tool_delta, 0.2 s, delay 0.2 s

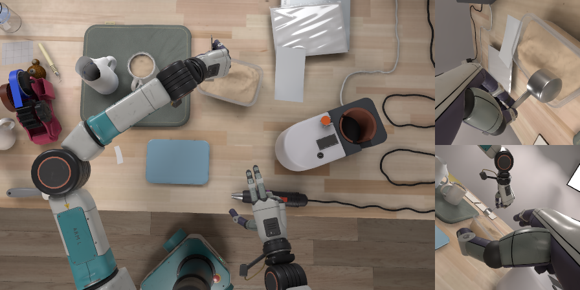R 95 871 -39, -10 87 49, -17 -50 85, 85, tips 82 26 99, 24 124 108, 4 129 114, -8 29 64, -16 31 56. L -19 889 348, -12 67 73, -97 -23 5, 0, tips 15 -42 121, 21 -55 121, 3 -51 122, -12 -49 119, -28 -50 106. Camera 1957, 0 99 11, 100 0 0

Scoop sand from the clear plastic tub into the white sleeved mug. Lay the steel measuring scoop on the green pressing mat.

R501500500500500500499t500501500i500500500m500500500r499500499l501500501 L506502498495492498500t502471483i499519492m502508496r500502499l500500500
